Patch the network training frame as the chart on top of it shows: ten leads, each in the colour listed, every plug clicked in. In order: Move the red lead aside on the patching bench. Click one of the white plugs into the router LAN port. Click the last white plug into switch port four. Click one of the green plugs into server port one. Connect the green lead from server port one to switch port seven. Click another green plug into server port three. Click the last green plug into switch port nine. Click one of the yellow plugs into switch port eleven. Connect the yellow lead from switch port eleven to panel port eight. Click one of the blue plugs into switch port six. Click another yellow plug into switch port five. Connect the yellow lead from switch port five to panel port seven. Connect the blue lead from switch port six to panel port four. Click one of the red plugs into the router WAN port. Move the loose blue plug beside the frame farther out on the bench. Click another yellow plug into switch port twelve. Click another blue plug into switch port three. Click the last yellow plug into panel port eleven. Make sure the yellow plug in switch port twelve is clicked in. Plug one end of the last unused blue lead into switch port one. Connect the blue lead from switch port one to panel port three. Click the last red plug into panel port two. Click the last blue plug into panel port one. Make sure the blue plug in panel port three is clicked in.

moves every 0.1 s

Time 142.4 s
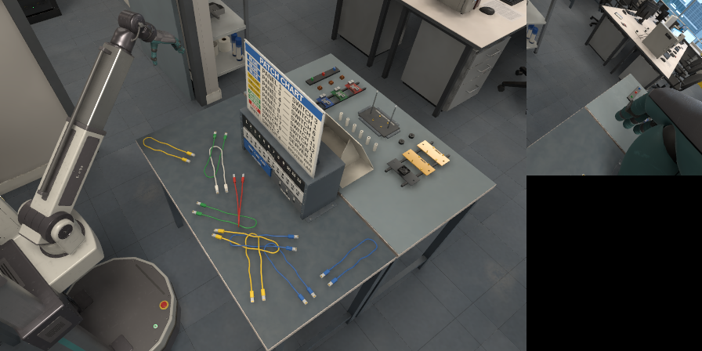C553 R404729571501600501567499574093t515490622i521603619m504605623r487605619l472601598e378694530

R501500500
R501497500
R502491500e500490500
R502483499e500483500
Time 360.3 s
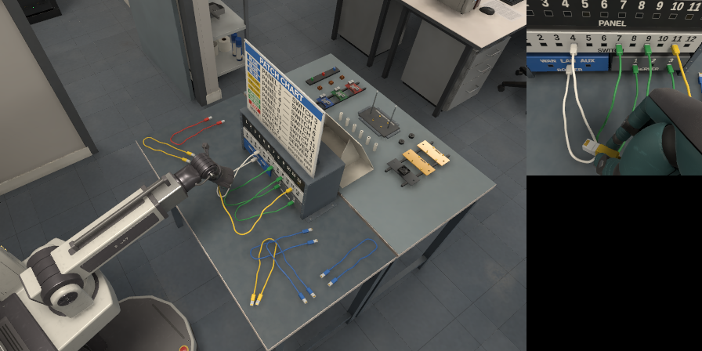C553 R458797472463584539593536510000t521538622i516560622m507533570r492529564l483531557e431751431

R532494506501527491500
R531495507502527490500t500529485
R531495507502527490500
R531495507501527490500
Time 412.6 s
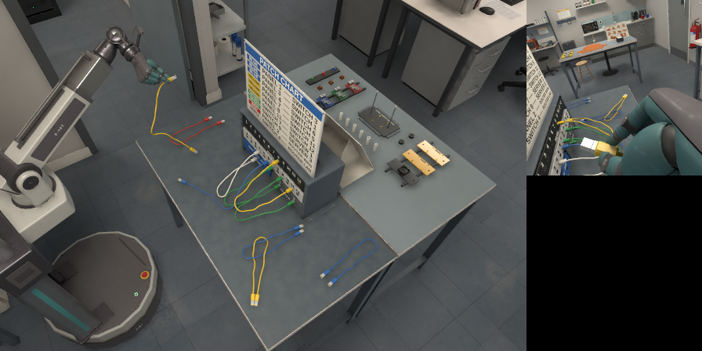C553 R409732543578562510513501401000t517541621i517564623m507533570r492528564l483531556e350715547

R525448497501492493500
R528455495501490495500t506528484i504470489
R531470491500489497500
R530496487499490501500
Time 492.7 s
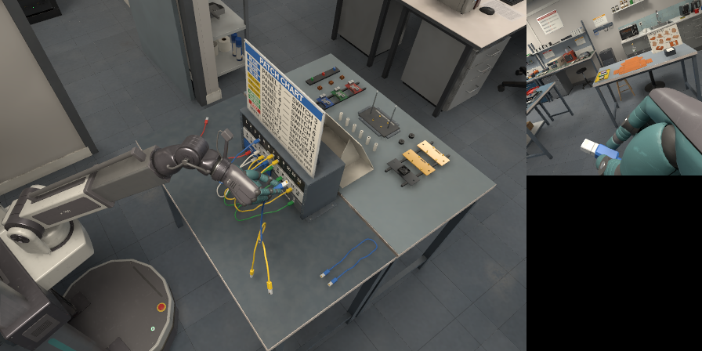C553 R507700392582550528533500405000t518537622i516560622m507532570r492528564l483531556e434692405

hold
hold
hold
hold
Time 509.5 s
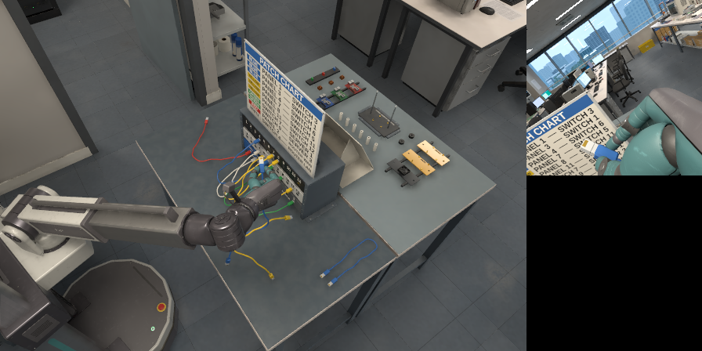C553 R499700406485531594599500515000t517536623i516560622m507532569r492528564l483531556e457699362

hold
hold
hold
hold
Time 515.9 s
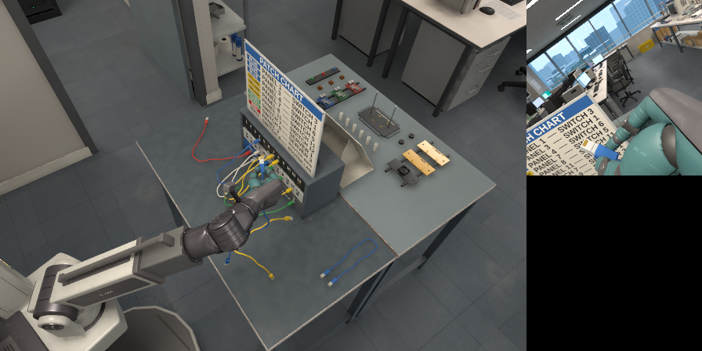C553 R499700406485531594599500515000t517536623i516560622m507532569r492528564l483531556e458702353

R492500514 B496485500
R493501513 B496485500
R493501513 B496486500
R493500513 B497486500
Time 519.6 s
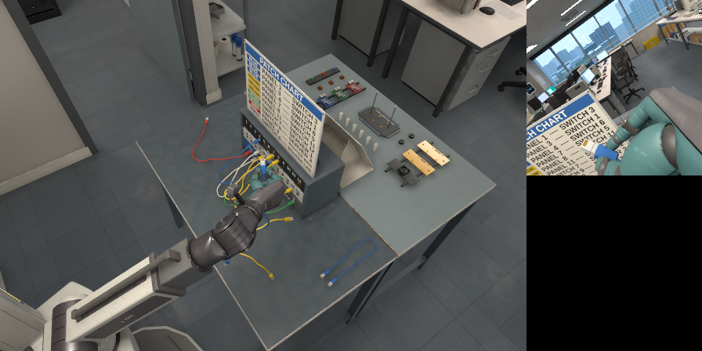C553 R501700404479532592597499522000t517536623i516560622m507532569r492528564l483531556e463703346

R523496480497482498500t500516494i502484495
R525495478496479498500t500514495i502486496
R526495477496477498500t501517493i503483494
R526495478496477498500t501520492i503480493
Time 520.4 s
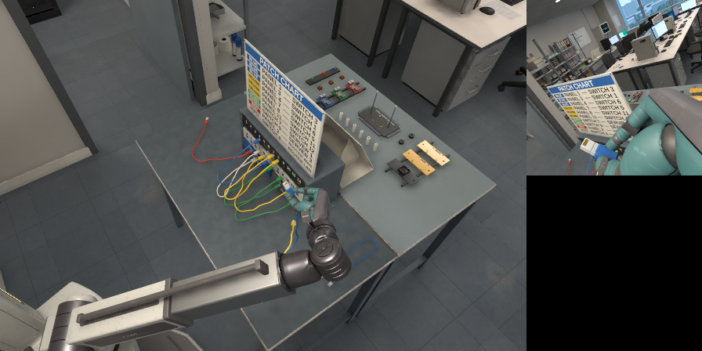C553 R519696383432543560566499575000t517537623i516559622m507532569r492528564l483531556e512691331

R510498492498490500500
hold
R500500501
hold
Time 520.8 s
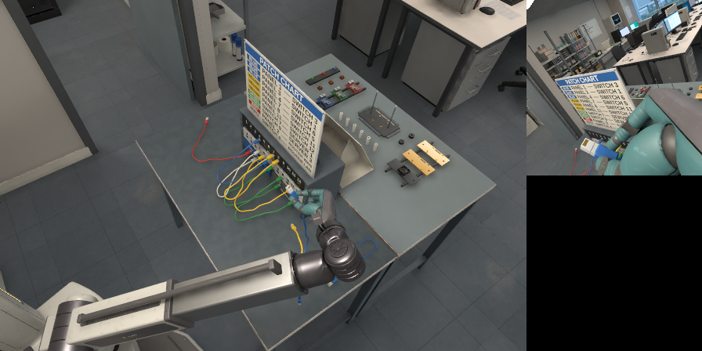C553 R521696382429544555561500579000t517537623i516559622m507532569r492528564l483531556e519690331

hold
hold
hold
hold
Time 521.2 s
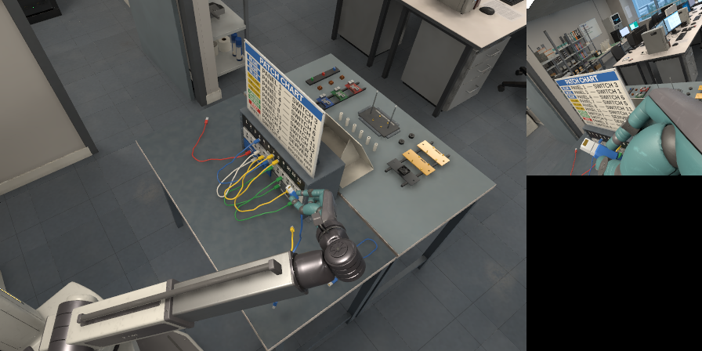C553 R521696382429544555562500579000t517537623i516559622m507532569r492528564l483531556e519690331

hold
hold
hold
hold
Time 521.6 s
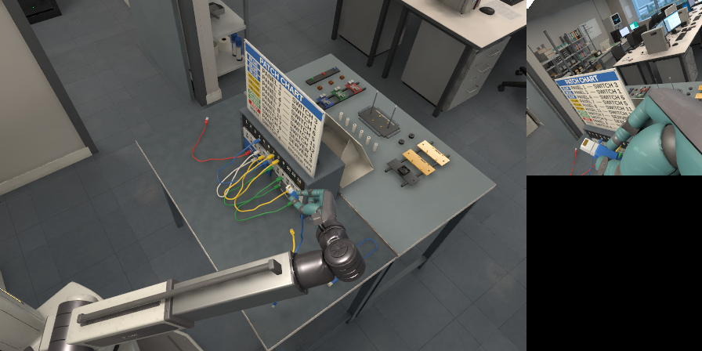C553 R521696382429544555562500579000t517537623i516559622m507532569r492528564l483531556e519690331

hold
hold
hold
hold
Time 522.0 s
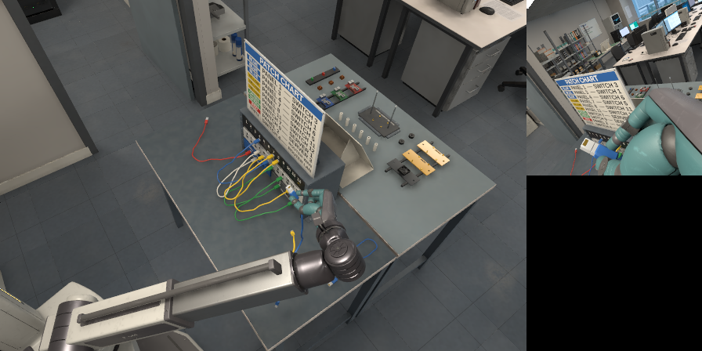C553 R521696382429544555562500579000t517537623i516559622m507532569r492528564l483531556e519690331

hold
hold
hold
hold
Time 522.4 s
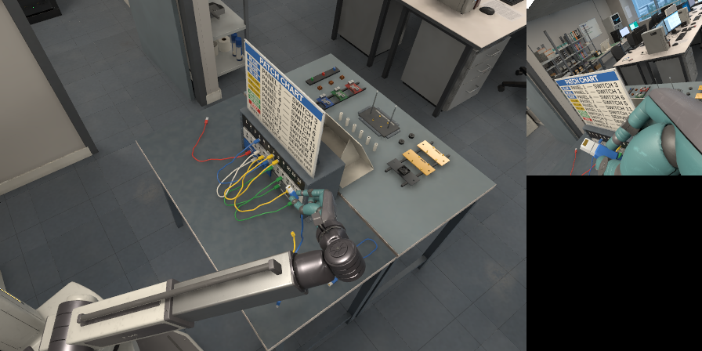C553 R521696382429544555562500579000t517537623i516559622m507532569r492528564l483531556e519690331

hold
hold
hold
hold
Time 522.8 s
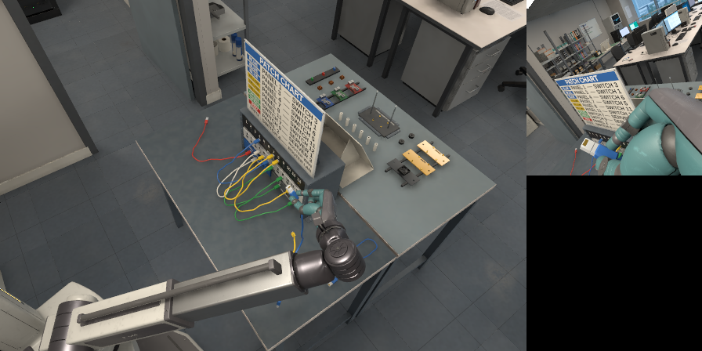C553 R521696382429544555562500579000t517537623i516559622m507532569r492528564l483531556e519690331

hold
hold
hold
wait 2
R491503513499499499500
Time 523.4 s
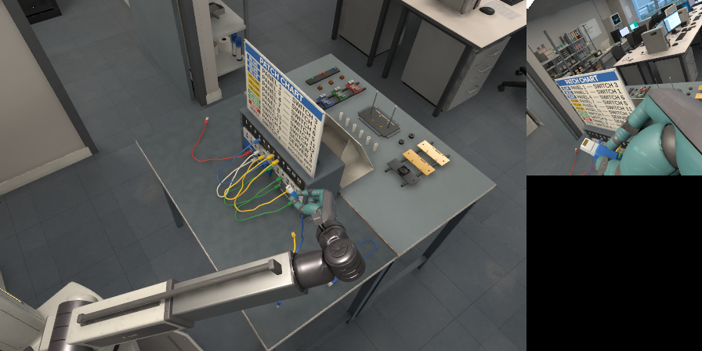C553 R520696382429544555561500579000t517537623i516559622m507532569r492528564l483531556e519690331

R482506525499499498500
R475509534498499497500
R472512537497498496500
R472519535497498496500t503527487i505473489
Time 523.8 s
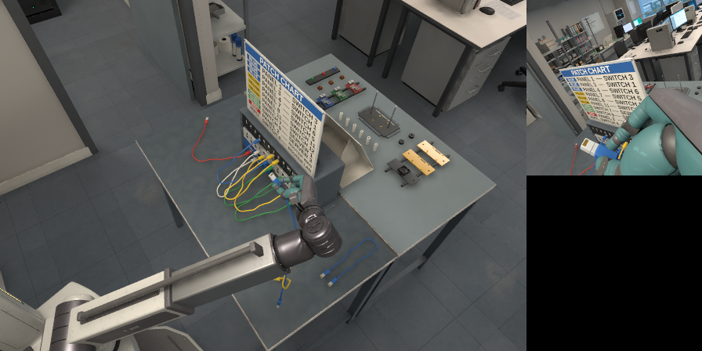C553 R510700395430548552560500580000t517537623i516559622m507532569r492528564l483531556e509692343

R474527530497498496500t503530485i506470487
R477534524497498496500
R480539519497498496500
R481542516497499496500
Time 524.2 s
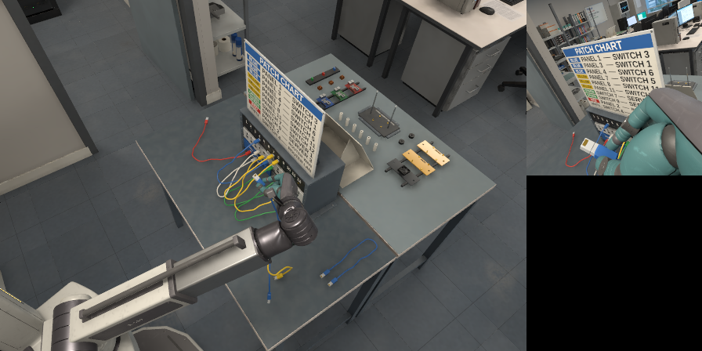C553 R499717406432555547557500582000t517536623i516559622m507532569r492528564l483531556e499702353

R482542516497499496500
R481542516497499496500
R481542515497499496500
R480542515497499496500
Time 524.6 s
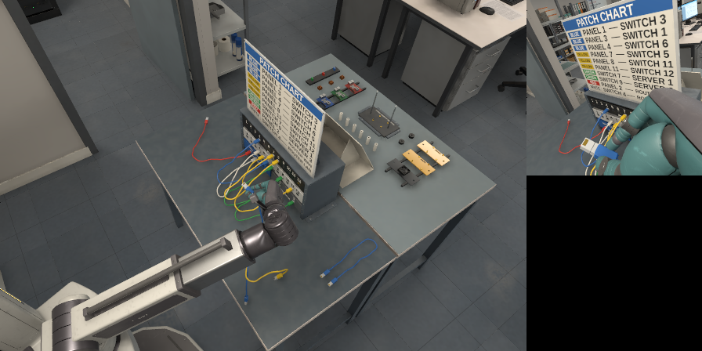C553 R490736413434561544556500583000t517536623i516559622m507532569r492528564l483531556e489717359

R480541515497499496500
R479541515498499496500
R479541515498499496500
R479542515497499496500
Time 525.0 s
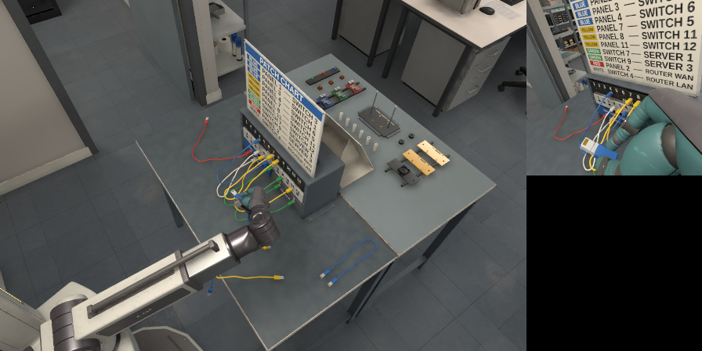C553 R482752418437565541554500584000t518536623i516559622m507532569r492528564l483531556e479731365

R480541514497499497500
R482536512498499497500
R485528511498499497500
R492516506
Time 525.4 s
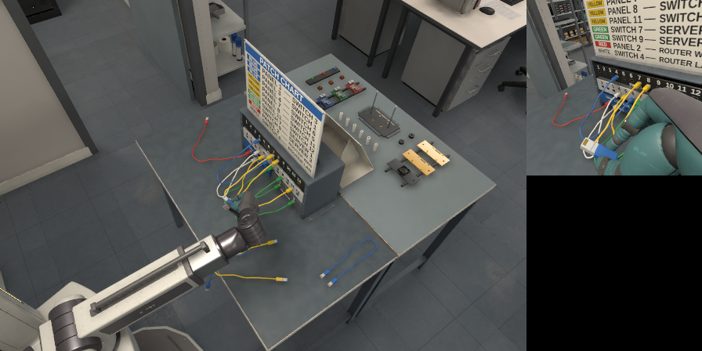C553 R473769424439569538553500585000t518536623i516559622m507532569r492528564l483531556e470743369

hold
Rt503527487i505474489
Rt501518493i503482494
Rt500514494i502487496
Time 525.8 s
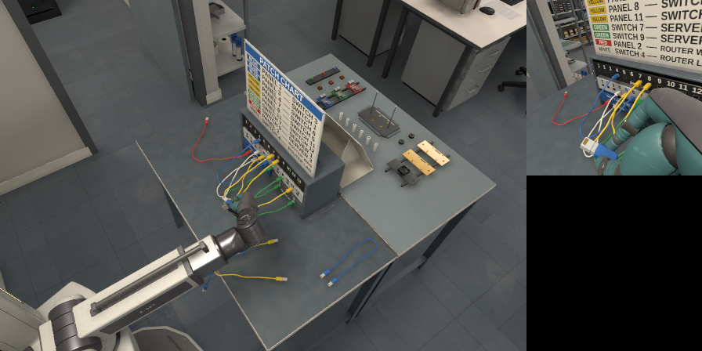C553 R473770424439570538553500585000t518536623i516559622m507532569r492528564l483531556e469743370

hold
hold
R502500500
hold
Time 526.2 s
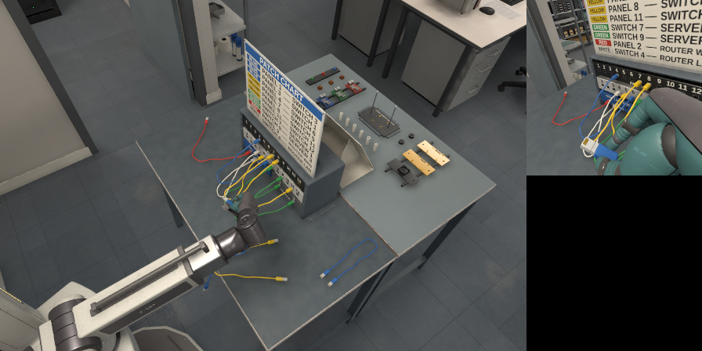C553 R473770424439570538553500585000t518536623i516559622m507532569r492528564l483531556e469743370

hold
hold
hold
hold
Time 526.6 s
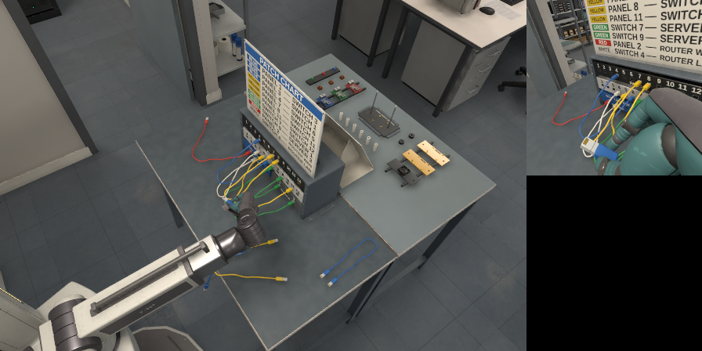C553 R473770424439570538553500585000t518536623i516559622m507532569r492528564l483531556e469743370

hold
hold
hold
hold
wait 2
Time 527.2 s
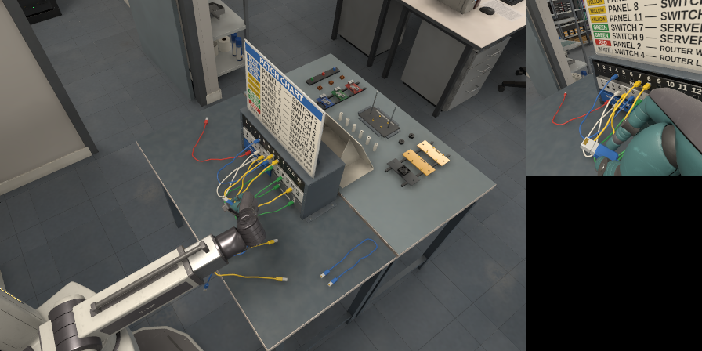C553 R473770424439570538553500585000t518536623i516559622m507532569r492528564l483531556e469743370

hold
hold
hold
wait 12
R492507510500500499500
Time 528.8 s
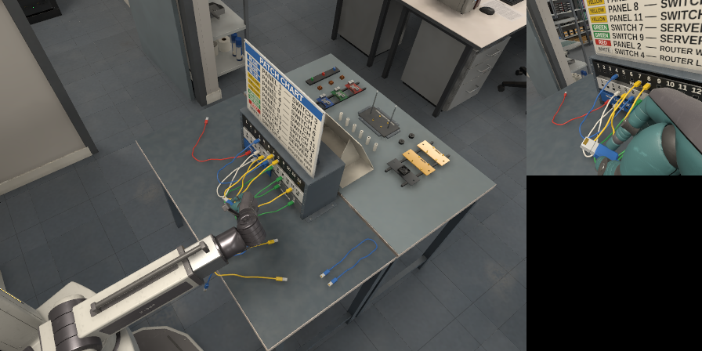C553 R473770424439570538553500585000t518536623i516560622m507532569r492528564l483531556e469743370

R483515521499500498500
R476520528
R473522532499500498500t501518493i503483494
R472525532498500497500t501521492i503480493
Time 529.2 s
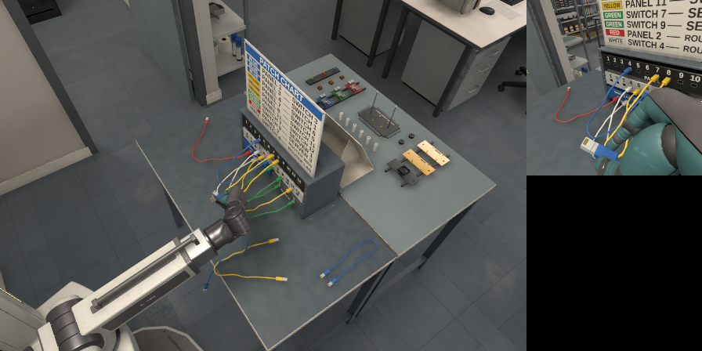C553 R462779437441572536553500585000t518536623i516559622m507532569r492528564l483531556e460749379

R472528530498501497500t501524490i504477491
R473531527498502497500t502526488i505474490
R474533525498501497500t502529486i505471488
R475535523499501497500t503530485i506470487
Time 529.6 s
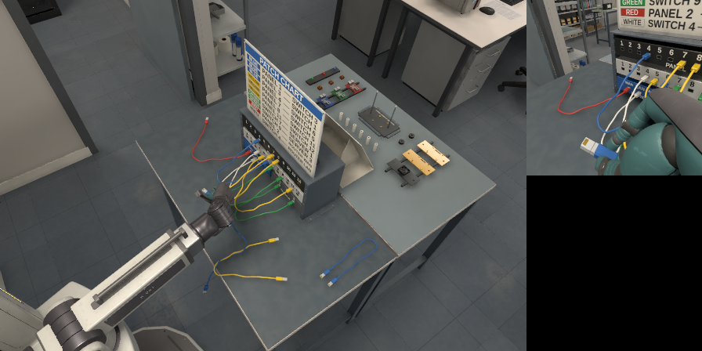C553 R451791448444575535554501584000t518536623i516559622m507532569r492528564l483531556e448759389

R475536523499502497500
R475536522498502497500
R476536521498503497500
R478538520498504497500
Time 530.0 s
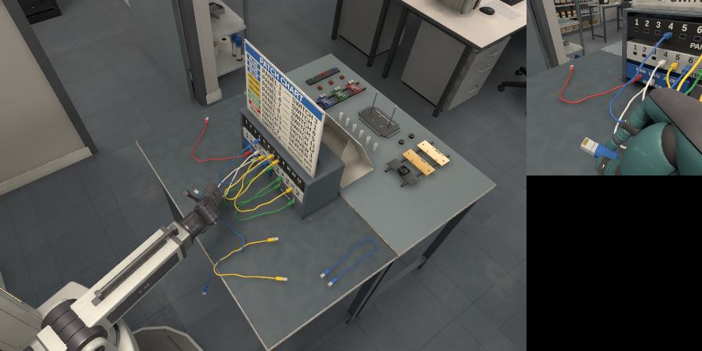C553 R439810459449579535557500582000t518536623i516559622m507532569r492528564l483531556e436770396

R479541518498505497500
R481542516499506498500
R482542514499507498500
R484538512498507498500
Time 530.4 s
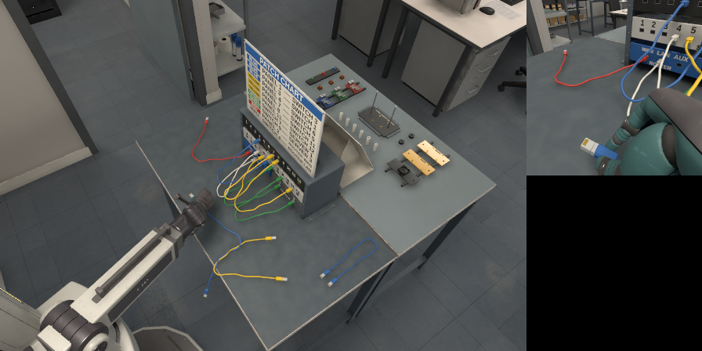C553 R430828466455581537564500577000t518536623i516559622m507532569r492528564l483531556e425784402

R487530510498505498500
R494517506499503499500
R499506502
Rt502527487i505474489
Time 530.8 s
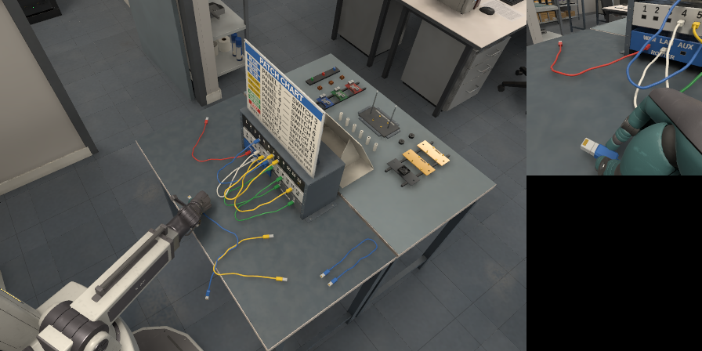C553 R427835468457582538567500574000t518536623i516559622m507532569r492528564l483531556e420790405

Rt500519492i503482494
Rt500514495i502487496
hold
hold
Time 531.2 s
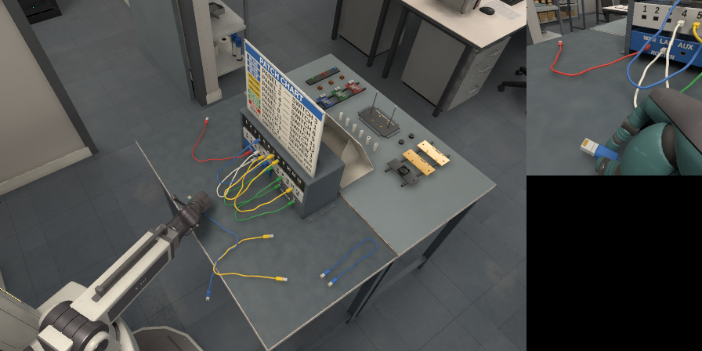C553 R427835468457582538567500574000t517536623i516559622m507532569r492528564l483531556e420790405

hold
R500506501496500495500
R500512503492499490500
R500513504490499489500t501516493i503485495
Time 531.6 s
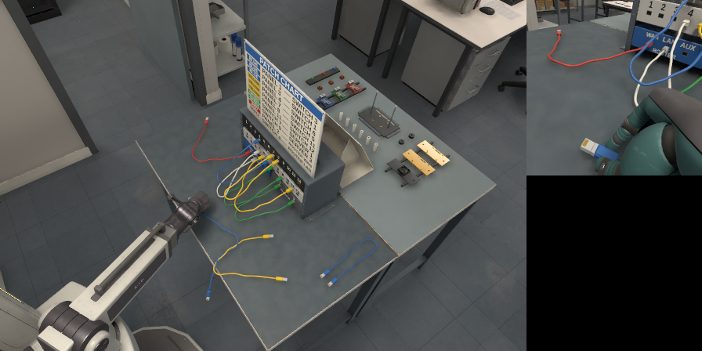C553 R427838468465588531566500575000t517536623i516559622m507532569r492528564l483531556e418790407

R499513504491499490500t501520492i503482494
R500513502494500494500t502522490i504479492
R501513501t501520492i503480493
R501508500t500514495i502486496
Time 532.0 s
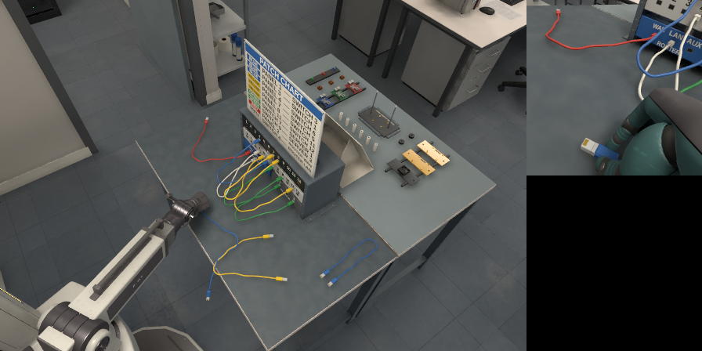C553 R427843469472593525566500575000t517536623i516559622m507532569r492528564l483531556e415793412

hold
Rt501517493i503482494
Rt501520492i504479493
Rt501516494i503483495
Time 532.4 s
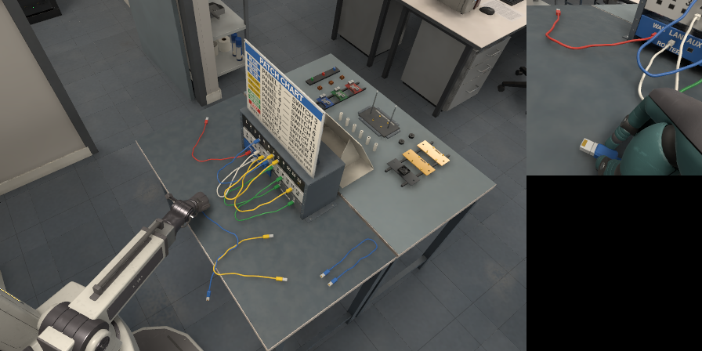C553 R427844469472593525566500575000t518537623i520560622m507532569r492528564l483531556e415793412

R501501500t500505498i500494498r500500499
Rt500499500i496501500r500500501
R501500500r499500500
R501499500t500499500i499500500r500500499
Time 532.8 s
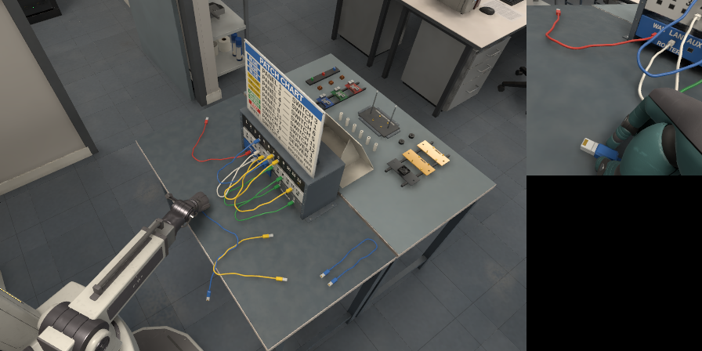C553 R427844469472593524566500575000t517535623i516562622m507532569r492528564l483531556e415793412

R501497500t500499500i499500500r500500499
R502494499t500497500i499502500
R507483497500504500500t499492500i498506501m500500504r500500503l500499504
R513473495500511501500t498492499i499507500m500501507l499500505
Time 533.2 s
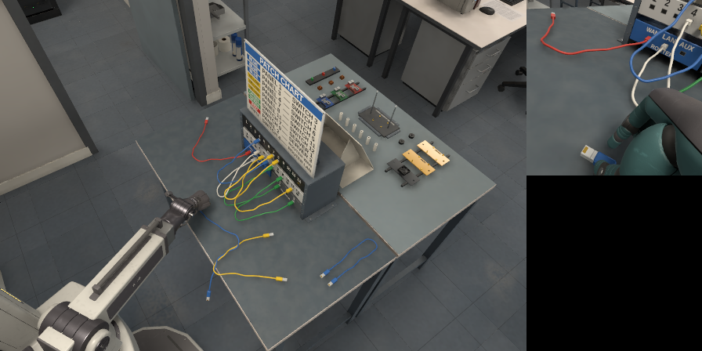C553 R428840469472593525568500573002t517532623i515564623m507532570r492528565l483531557e415790411

R525471489500523502500t498495499i499504500m499502512r499502508l500500509
R536473484500533503500t499499499i500501500m499502507r499501506l500500505
R538482481501538501500i500499500m500502506l501500506
R537492480501539499500m500501503r500501503l500500504
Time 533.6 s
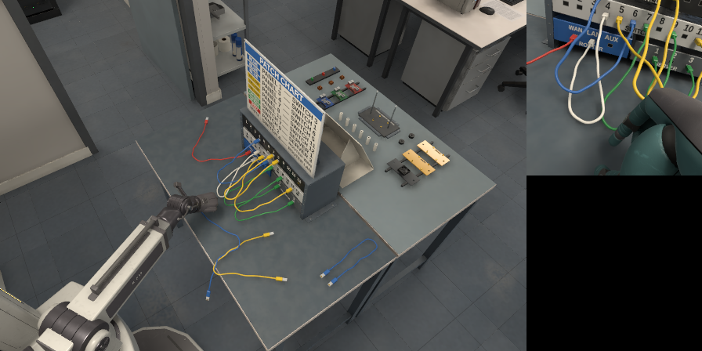C553 R443829461485592537595503531009t516527622i515568623m507535582r492529573l482530565e415781409

R535498479502539498500m500501503r500501503l500500504
R534501479502539497500m500501503r500501503l500501502
R533502479503539497500m500501504r500501503l500501502
R532501478504539497500
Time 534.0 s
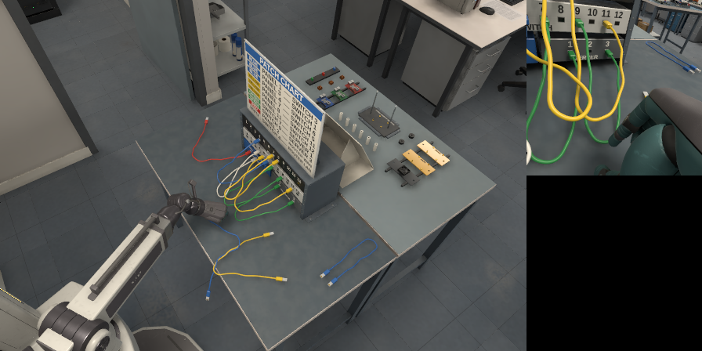C553 R459829452511590543597501474009t516527622i515567623m507536586r492531577l482531569e415782412

R532502478504539496500l500501502
R532503479503540496500l500501502
R531504481502540495500
R531505483502539495500
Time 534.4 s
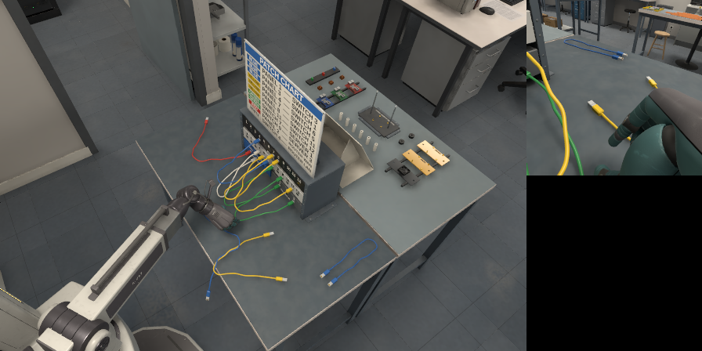C553 R473829443539586533566499425009t516527622i515567623m506536587r492531578l482532570e420785421

R531507484502539495500
R531508484502538495500
R528508486501534495500
R523507489501528496500
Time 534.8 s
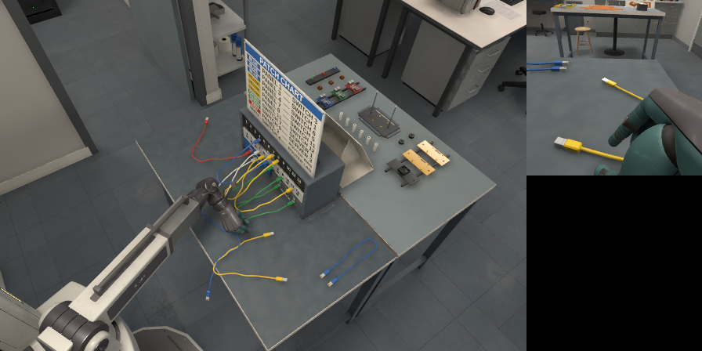C553 R486832436557581510519499402009t516527622i515567623m506536587r492531578l482532570e435789435

R514505493501516498500
R506502498500506500500
hold
hold
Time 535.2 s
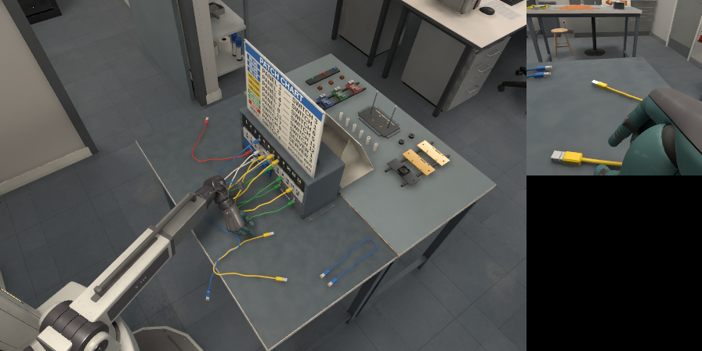C553 R488833435559581505509500400009t516527622i515567623m506536587r492531578l482532570e441791438

R511506499500496500500
R521511499500492500500
R525513499500491500500
R524514500500491500500
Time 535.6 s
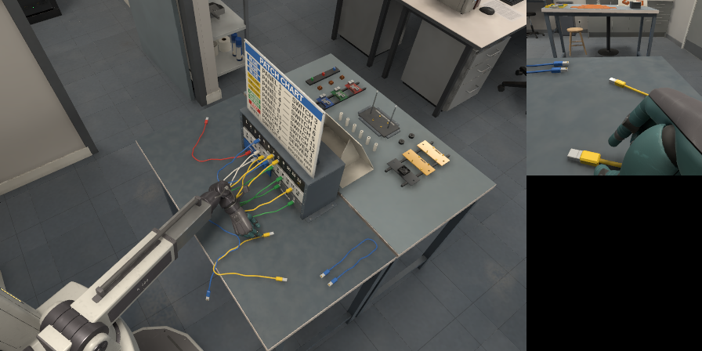C553 R497837435558581511519500402009t516527622i515567623m506536587r492531578l482532570e445794436

R520518500500493500500
R515520500501495500500
R508515500
R503508500
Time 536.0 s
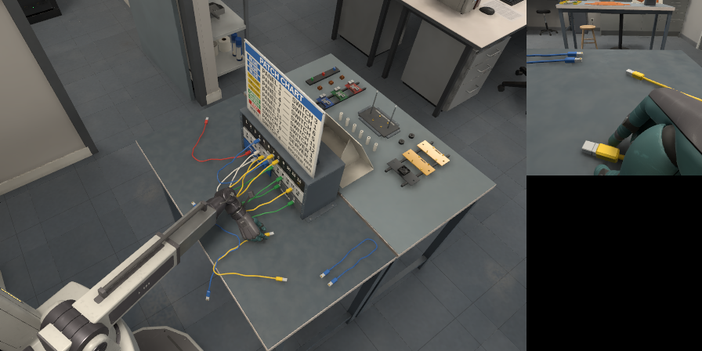C553 R502844435557581515525500403009t516527622i515567623m506536587r492531578l482532570e449800434

hold
Rt499500501
Rt498500501
hold
Rt498501500i500497500
Rt499504500i501494499
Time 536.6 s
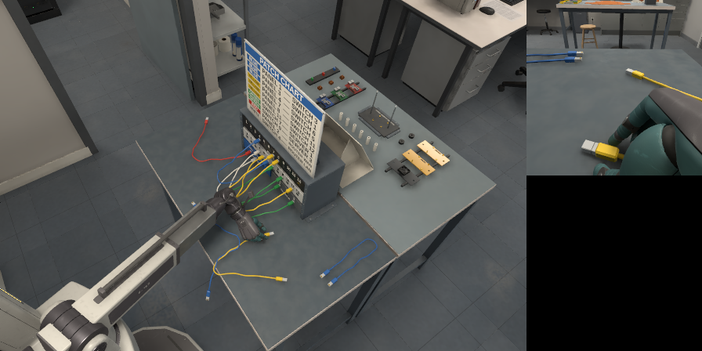C553 R502844435557581515525501403008t516528622i515566623m506536587r492531578l482532570e449800433

Rt499505500
hold
Rt499506499i500502500
Rt498506499
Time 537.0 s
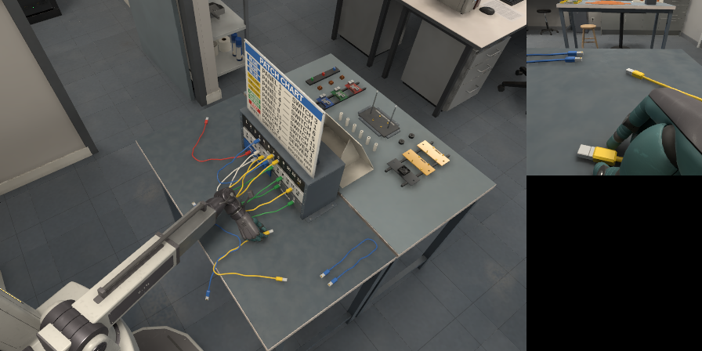C553 R501844435557581516525501403004t517530623i516563622m506536587r492531578l482532570e449800433

Rt498507499
Ri499503501
Rt498507500i499504501
Ri499506500
Rt498507499i500504500
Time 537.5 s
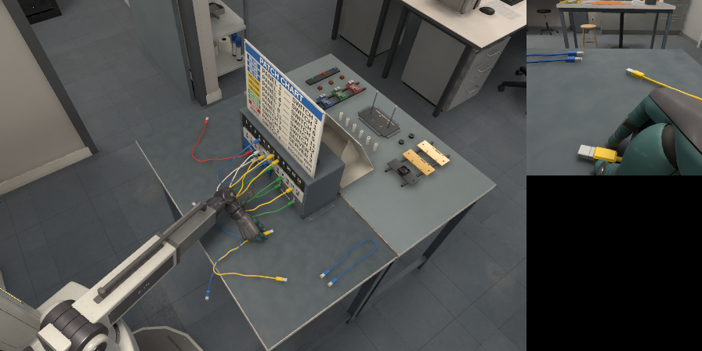C553 R501844435557581516525501403005t517532624i515568623m506536587r492531578l482532570e449800433

Rt498509498
hold
Ri500501500
Rt497506499i500502500
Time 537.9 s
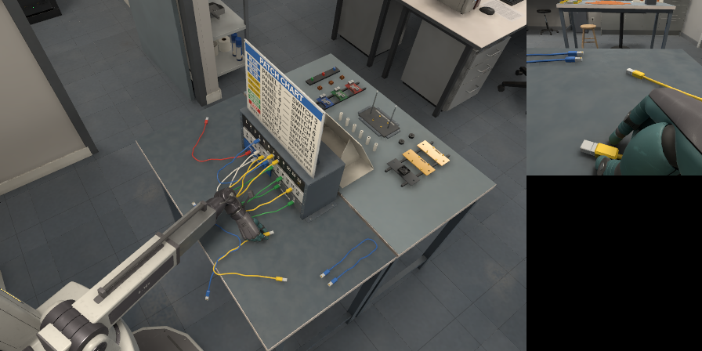C553 R502844435557581516525501403001t518537623i515570623m506536587r492531578l482532570e449800433

R501502499t497506499
Ri500502500
Rt497503498
Rt498510495i501493499m500500498r500500498l501500499
